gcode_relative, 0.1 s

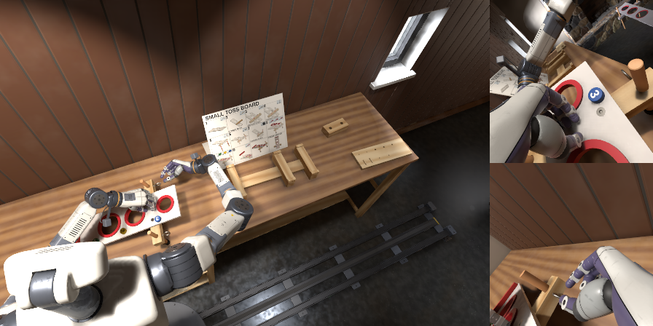R 575 -271 125, -25 91 -34, 97 22 -12, 4, tips 15 33 125, 16 60 125, 6 44 74, -9 40 66, -21 39 59. L 452 -166 128, -4 -30 -95, 14 94 -30, 14, tips 15 -33 124, 22 -61 125, 4 -62 125, -12 -62 122, -28 -64 109. Base. Camera -194 -238 1362, 48 -27 -84, -41 -91 6

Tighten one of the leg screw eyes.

T1 G91 G1 X-1.5 Y5.2 Z-2.8 A0.0 B0.0 C0.0 S3.8
T2 G91 G1 X0.0 Y0.0 Z0.0 A0.0 B0.0 C0.0 S15.6
